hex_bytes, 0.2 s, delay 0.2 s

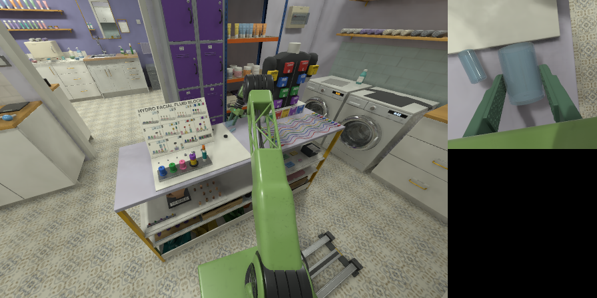R 58 621 1067, -38 90 -22, -52 -1 85, 49. Base. Head -16 40. Camera 1495, 0 64 77, 100 0 0

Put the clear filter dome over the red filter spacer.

8707ED7388008008008F1800800800800800
